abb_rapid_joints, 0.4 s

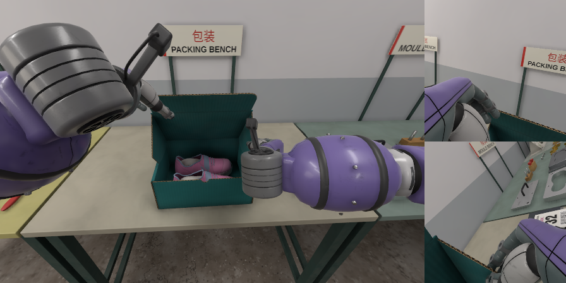R joints 111 38 -99 118 -163 96 3, 605 -118 196, 85 33 -41, 31 -94 -13, 0, tips 15 39 124, 22 52 125, 4 53 124, -13 52 121. L joints 99 36 -49 133 25 -113 111, 527 108 345, 63 -35 -69, -67 -69 -26, 50, tips 15 -14 124, 21 -79 126, 4 -79 125, -12 -80 121. Torso joints 433. Base. Head 0 33. Camera 174 0 486, 84 0 -55, 0 -100 0
T_ROB_R: MoveAbsJ [111.5,37.7,-99.0,117.5,-163.3,95.5,3.1], vmax, fine, tool0;
T_ROB_R: g_MoveTo 0.0;
T_ROB_R: Set_thumb [15.1,39.4,123.7];
T_ROB_R: Set_index [21.6,52.4,124.8];
T_ROB_R: Set_middle [3.5,53.2,124.4];
T_ROB_R: Set_ring [-12.9,52.3,120.8];
T_ROB_L: MoveAbsJ [98.6,36.0,-49.2,133.3,25.3,-113.3,111.4], vmax, fine, tool0;
T_ROB_L: g_MoveTo 50.2;
T_ROB_L: Set_thumb [14.5,-14.0,124.1];
T_ROB_L: Set_index [21.3,-79.3,125.9];
T_ROB_L: Set_middle [3.9,-79.3,124.8];
T_ROB_L: Set_ring [-12.2,-79.7,121.4];
Set_torso [433.3];
Set_base [0.0,0.0,0.0];
Set_head [-0.2,33.2];

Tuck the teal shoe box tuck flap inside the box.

T_ROB_R: MoveAbsJ [111.4,37.9,-99.0,117.7,-163.4,95.2,3.3], vmax, fine, tool0;
T_ROB_R: g_MoveTo 0.1;
T_ROB_R: Set_thumb [17.8,69.1,108.7];
T_ROB_R: Set_index [19.6,37.4,117.8];
T_ROB_R: Set_middle [4.5,46.3,121.9];
T_ROB_R: Set_ring [-11.8,47.6,119.1];
T_ROB_L: MoveAbsJ [109.6,29.2,-51.9,119.2,33.6,-107.0,94.2], vmax, fine, tool0;
T_ROB_L: g_MoveTo 50.3;
T_ROB_L: Set_thumb [14.6,-14.1,124.1];
T_ROB_L: Set_ring [-12.1,-79.3,121.2];
Set_base [-0.1,-0.2,0.0];
